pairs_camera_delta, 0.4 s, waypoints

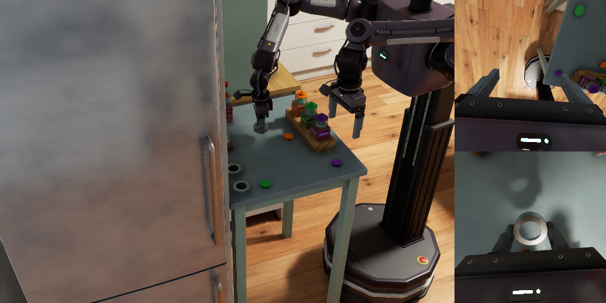R 131 -100 2006, 5 79 60, -9 -60 80, 57. L 347 -82 1521, 3 80 60, -42 -54 73, 110. Base. Camera 2058, -3 -80 -60

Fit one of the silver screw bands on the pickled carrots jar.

R: position x=+36 y=-59 z=-17 rotation rx=-0.1 ry=-27.0 rz=-24.7 grip=-10 | L: position x=+0 y=+0 z=+0 | base forward=+0 left=+0 turn_left=+0.0
